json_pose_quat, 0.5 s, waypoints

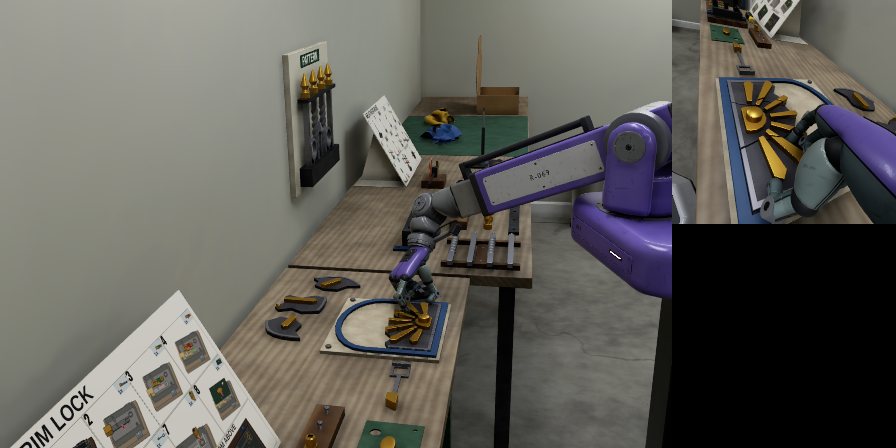R 418 -226 21, -19 31 -93, 88 48 -2, 27, tips 16 16 108, 15 83 112, 7 33 70, -8 29 65, -17 31 57. Base. Camera 733 1225 716, -9 -94 -32, -99 11 -4
{"arm": {"position": [0.418, -0.226, 0.021], "rotation": [0.165, -0.502, -0.845, -0.085], "gripper": 0.027, "thumb": [0.016, 0.016, 0.108], "index": [0.015, 0.083, 0.112], "middle": [0.007, 0.033, 0.070], "ring": [-0.008, 0.029, 0.065], "little": [-0.017, 0.031, 0.057]}, "base": [0.000, 0.000, 0.000]}

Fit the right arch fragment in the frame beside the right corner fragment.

{"arm": {"position": [0.417, -0.226, 0.028], "rotation": [0.165, -0.503, -0.845, -0.084], "gripper": 0.029, "thumb": [0.016, 0.015, 0.108], "index": [0.015, 0.081, 0.108], "middle": [0.007, 0.034, 0.079], "ring": [-0.008, 0.029, 0.069], "little": [-0.017, 0.031, 0.061]}}
